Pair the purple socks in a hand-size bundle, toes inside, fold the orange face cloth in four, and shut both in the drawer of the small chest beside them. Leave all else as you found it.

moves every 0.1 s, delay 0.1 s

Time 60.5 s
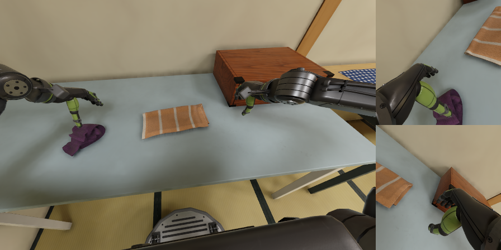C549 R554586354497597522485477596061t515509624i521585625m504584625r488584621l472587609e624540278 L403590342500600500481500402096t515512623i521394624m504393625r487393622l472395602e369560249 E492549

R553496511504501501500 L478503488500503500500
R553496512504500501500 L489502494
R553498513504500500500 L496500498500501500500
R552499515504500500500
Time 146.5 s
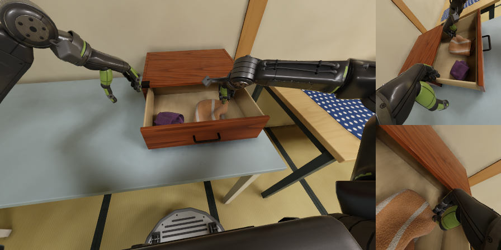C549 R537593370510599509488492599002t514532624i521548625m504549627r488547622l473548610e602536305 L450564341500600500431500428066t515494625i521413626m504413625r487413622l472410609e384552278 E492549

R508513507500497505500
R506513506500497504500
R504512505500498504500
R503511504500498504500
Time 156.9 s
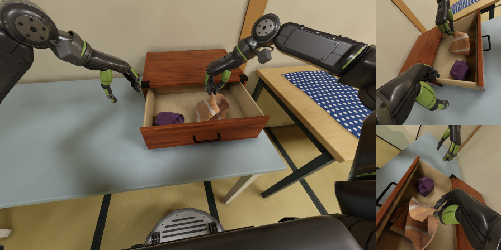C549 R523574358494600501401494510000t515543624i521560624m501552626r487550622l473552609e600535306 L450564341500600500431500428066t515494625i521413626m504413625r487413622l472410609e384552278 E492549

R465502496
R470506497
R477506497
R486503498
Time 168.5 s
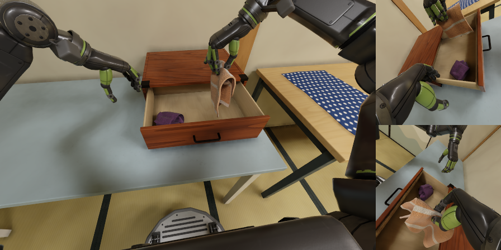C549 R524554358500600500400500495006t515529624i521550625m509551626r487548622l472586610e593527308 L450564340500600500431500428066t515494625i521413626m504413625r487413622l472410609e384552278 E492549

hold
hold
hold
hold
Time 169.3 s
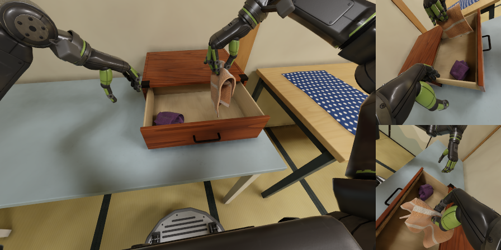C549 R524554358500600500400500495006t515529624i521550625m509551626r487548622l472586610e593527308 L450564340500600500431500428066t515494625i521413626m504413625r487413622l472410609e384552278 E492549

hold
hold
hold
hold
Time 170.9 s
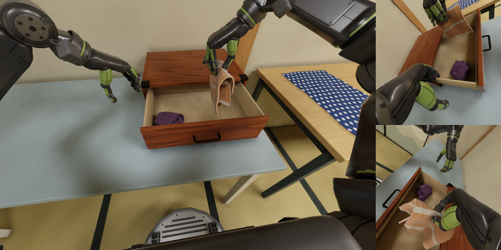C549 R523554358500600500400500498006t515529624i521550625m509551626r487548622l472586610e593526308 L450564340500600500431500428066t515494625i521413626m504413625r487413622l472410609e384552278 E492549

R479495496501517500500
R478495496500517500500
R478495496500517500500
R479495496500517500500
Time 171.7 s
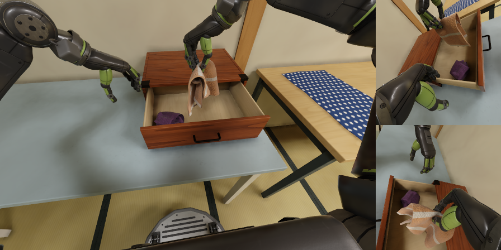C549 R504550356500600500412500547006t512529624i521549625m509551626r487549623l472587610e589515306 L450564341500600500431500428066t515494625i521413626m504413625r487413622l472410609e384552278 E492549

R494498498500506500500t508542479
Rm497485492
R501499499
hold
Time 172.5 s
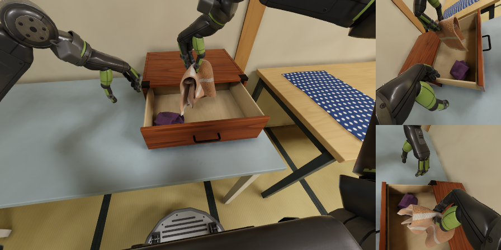C549 R501550355500600500417500555006t511529624i521549625m506551627r487549623l472587610e586512305 L450564341500600500431500428066t515494625i521413626m504413625r487413622l472410609e384552278 E492549

hold
hold
hold
hold
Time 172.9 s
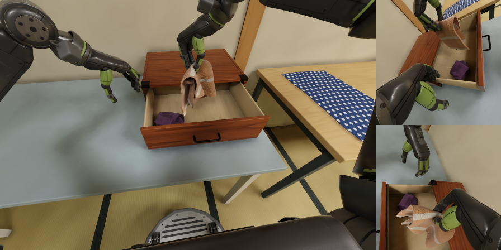C549 R501550355500600500417500555006t511529624i521549625m506551627r487549623l472587610e586512305 L450564341500600500431500428066t515494625i521413626m504413625r487413622l472410609e384552278 E492549

hold
hold
hold
hold
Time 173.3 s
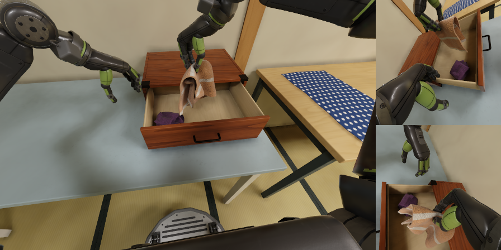C549 R501550355500600500417500555006t511529624i521549625m506551627r487549623l472587610e586512305 L450564341500600500431500428066t515494625i521413626m504413625r487413622l472410609e384552278 E492549

hold
hold
hold
hold
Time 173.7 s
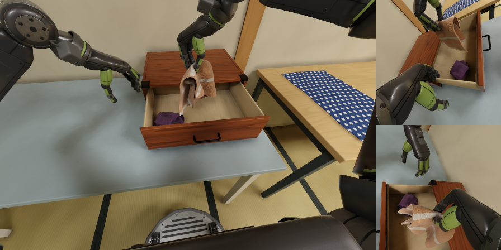C549 R501550355500600500417500555006t511529624i521549625m506551627r487549623l472587610e586512305 L450564341500600500431500428066t515494625i521413626m504413625r487413622l472410609e384552278 E492549

hold
hold
hold
hold
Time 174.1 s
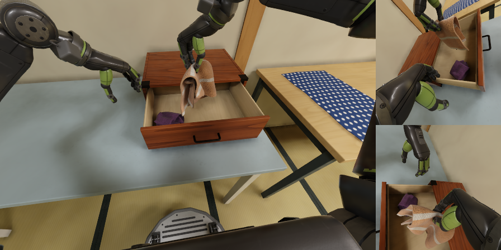C549 R501550355500600500417500555006t511529624i521549625m506551627r487549623l472587610e586512305 L450564341500600500431500428066t515494625i521413626m504413625r487413622l472410609e384552278 E492549

hold
hold
hold
R502499499
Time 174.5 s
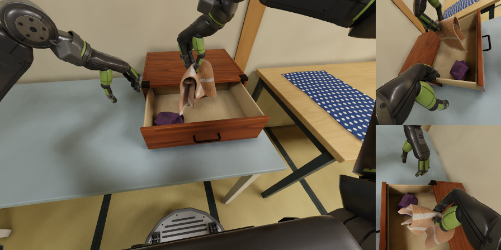C549 R501550355500600500417500555006t511529624i521549625m506551627r487549623l472587610e586512305 L450564341500600500431500428066t515494625i521413626m504413625r487413622l472410609e384552278 E492549

R507500500500497500500
R513502502500493500500
R522504504500488500500
R528505505500484500500
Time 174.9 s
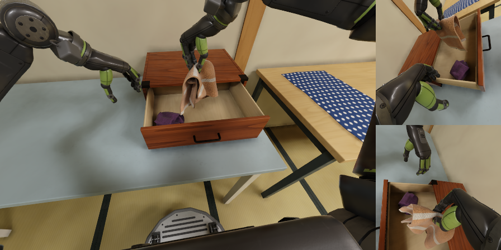C549 R503551356500600500414500551006t511529624i521549625m506551627r487549623l472587610e588514305 L450564341500600500431500428066t515494625i521413626m504413625r487413622l472410609e384552278 E492549

R532506506500482500500
R532507506500482500500e512518501
R533508506499482500500t508543479e510516500
R535509505499482500500e508515501
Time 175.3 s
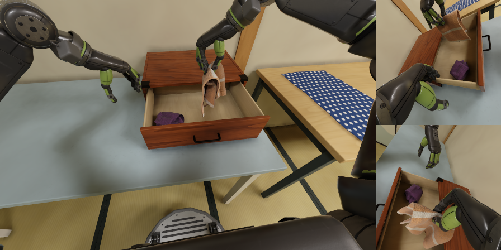C549 R516554359500600500404500529006t512529624i521549625m506551627r487549623l472587610e594522306 L450564341500600500431500428066t515494625i521413626m504413625r487413622l472410609e384552278 E492549

R535512505500483500500e509514499
R535514505500486500500
R533517505500489500500
R532518504500492500500
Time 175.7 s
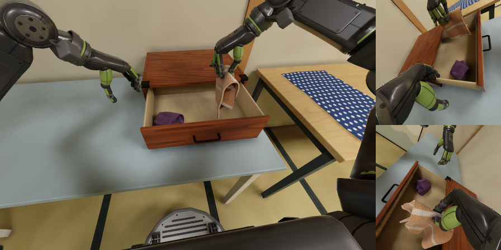C549 R531559361500600500400500505006t514529624i521549625m506551627r487549623l472587610e598529306 L450564340500600500431500428066t515494625i521413626m504413625r487413622l472410609e384552278 E492549

R529520503500494500500
R524522502500496499500
R514525501500498499500
R502525500
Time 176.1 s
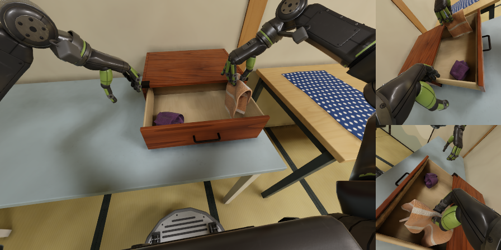C549 R542567363499600500400499496006t514529624i521549625m506551627r487549623l472587610e602535304 L450564340500600500431500428066t515494625i521413626m504413625r487413622l472410609e384552278 E492549

R487521498501499500500e499505502
R475517496
R469515494
R468515494
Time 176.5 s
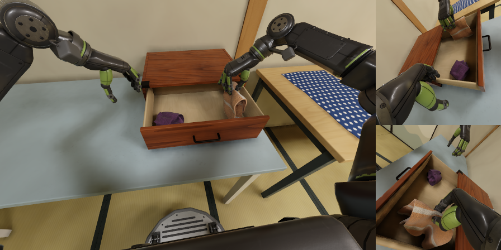C549 R541577363500600500400500494006t514529624i521549625m506551627r487549623l472587610e602538305 L450564340500600500431500428066t515494625i521413626m504413625r487413622l472410609e383552278 E492549

R469517495
R470519495500500500500e488503509
R472521495
R473520495
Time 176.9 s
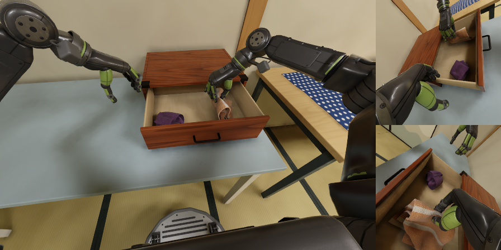C549 R526586361500600500400500494006t514529624i521549625m506551627r487549622l472587610e598540309 L450564340500600500431500428066t515494625i521413626m504413625r487413622l472410609e384552278 E492549

R475520495
R478519496
R481518496
R483517497
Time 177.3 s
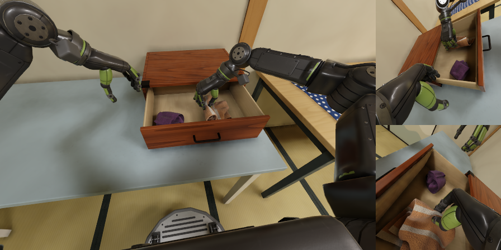C549 R515595359500600500400500494006t514529624i521549625m506551627r487549622l472587610e593543312 L450564340500600500431500428066t515494625i521413626m504413625r487413622l472410609e384552278 E492549

R485513497
R488510498e491501505
R493505498
R498501499
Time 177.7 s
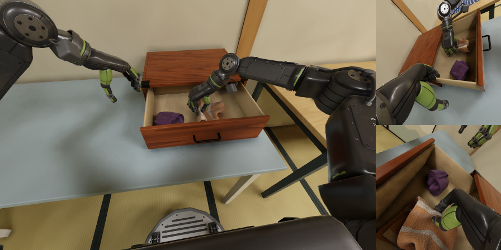C549 R509601358500600500400500494006t514529624i521549625m506551627r487549622l472587610e589545315 L450564340500600500431500428066t515494625i521413626m504413625r487413622l472410609e384552278 E492549

hold
hold
hold
R499499499t505538483i497480490m499489493r500501500
R497499499t503518494i499499498m498505498r499514502l500501500
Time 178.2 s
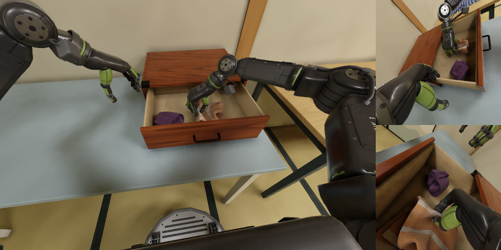C549 R508602358500600500400500494006t514529624i521550625m505551627r487549623l472587610e589545315 L450564340500600500431500428066t515494625i521413626m504413625r487413622l472410609e384552278 E492549

R496498498t501493500i500522501m499523499r499528502l501497500
R495498498t501484500i500528500m501527499r499530500l501496499
R495498498t501479501i499523499m501523499r501519498l501498499
R496498499t501481500i499515498m501512499l500501499
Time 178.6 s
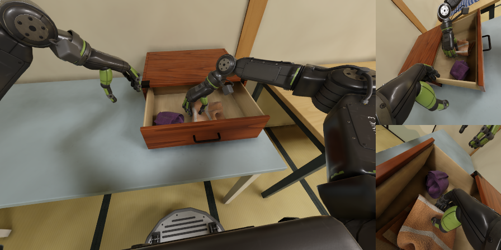C549 R506602358500600500400500494037t515522624i521572626m504574626r486577624l472583610e588544315 L450564340500600500431500428066t515494625i521413626m504413625r487413622l472410609e384552278 E492549

R496497499t501487499i500506499m500503500r501502498l500499500
R496494499i500502500l500499500
R496481498t500499500
R498466498500501500500t499505501
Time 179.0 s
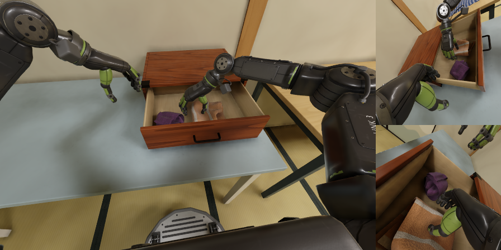C549 R505600358500600500400500494060t516506623i521581625m504581625r487581622l472583609e587544316 L450564340500600500431500428066t515494625i521413626m504413625r487413622l472410609e384552278 E492549

R508460498500503500500t499507501
R520463499500506500500e515481489
R529473499500509500500t500503500
R534481499500510500500
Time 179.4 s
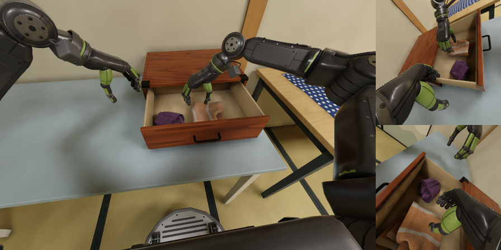C549 R510584358500600500400500501053t515512624i521581625m504580625r487581621l472583609e590537313 L450564340500600500431500428066t515494625i521413626m504413625r487413622l472410609e384552278 E492549

R536487500500510500500
R536489500500510500500
R535493500500510500500e523498481
R535496500500510500500e521500482
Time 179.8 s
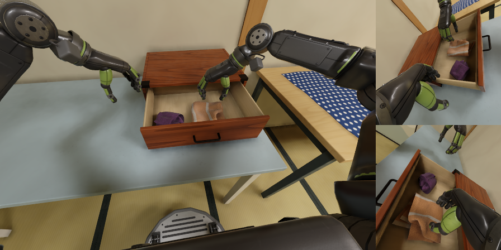C549 R525580358500600500401500516052t515513624i521581625m504580625r487581621l472583609e601536306 L450564340500600500431500428066t515494625i521413626m504413625r487413622l472410609e384552278 E492549

R534501500500510500500e520502482
R532504501500510499500
R526505501500508499500
R520504500500506500500
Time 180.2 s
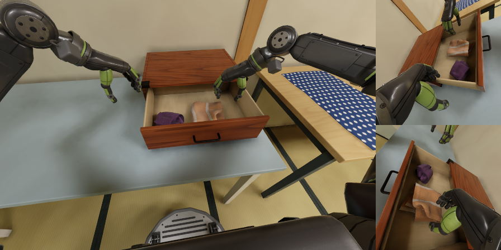C549 R539581359500600500405500530052t515513624i521581625m504580625r487581621l472583609e610536298 L450564341500600500431500428066t515494625i521413626m504413625r487413622l472410609e384552278 E492549

R511501499
hold
R499499499
hold
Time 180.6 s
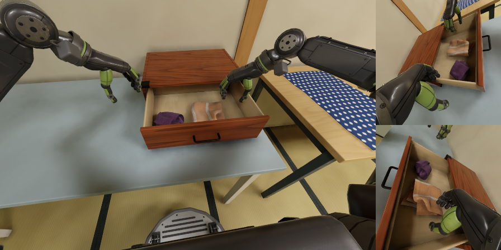C549 R543582359500600500406500534052t515513624i521581625m504580625r487581621l472583609e613538295 L450564341500600500431500428066t515494625i521413626m504413625r487413622l472410609e384552278 E492549

hold
hold
R497504501500496500500t500505500i500495500m500495500r500495500l500495500
R493510504500492501500
R489517507500488502500i500495500m500495500r500495500l500495500
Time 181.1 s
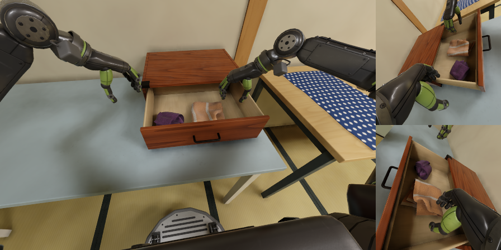C549 R543582359500600500406500533052t515513624i521581625m504580625r487581621l472583609e612538296 L450564341500600500431500428066t515494625i521413626m504413625r487413622l472410609e384552278 E492549

R486521508501484502500t500504500i500495500m500496500r500496500l500496500
R487524507501484502500t500504500m500497500
R489524505500487501500t501509498i500495499m500497499
R493522503500492501500t500502500i500499500m500499500e489508511
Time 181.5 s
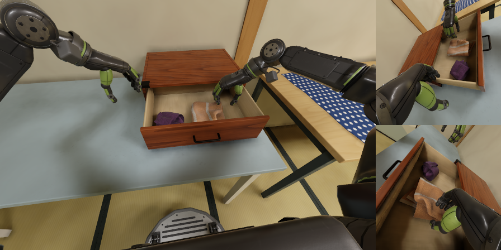C549 R537592362497600500401497511039t515520624i521573625m504573625r487574621l472576609e607543302 L450564341500600500431500428066t515494625i521413626m504413625r487413622l472410609e384552278 E492549

R496520501501496501500t500509498i500495499m500497499
R498517500t499497501i500501501m500500501
R499514499
R500507499
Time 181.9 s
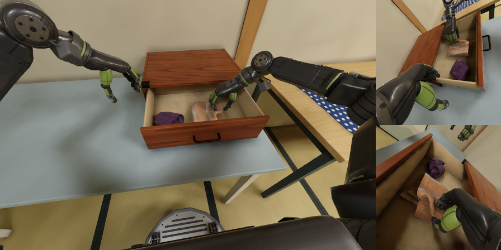C549 R535601364496600500400496503029t515526623i521569625m504571625r487573621l472575609e604546305 L450564340500600500431500428066t515494625i521413626m504413625r487413622l472410609e384552278 E492549

Rm500501500
Ri501502500
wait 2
R499500499t500505500i500495500m500496500r500495500l500495500
R498500499m500495500
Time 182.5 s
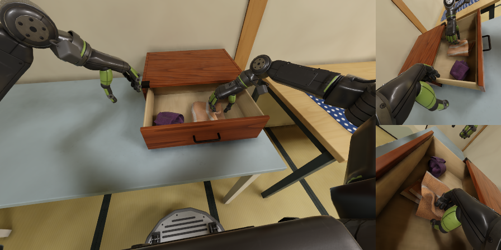C549 R535603364496600501400496503035t515522624i521572625m504572625r487573621l472575609e604547305 L450564341500600500431500428066t515494625i521413626m504413625r487413622l472410609e384552278 E492549

R497499499i500495500r500495500l500495500
R498499499t500504500i500494500m500495500r500495500l501495500
R498499499t500504500i500495500m500495500r500495500l501495500
R498500499t500504500i500494500m500495500r500495500l500495500
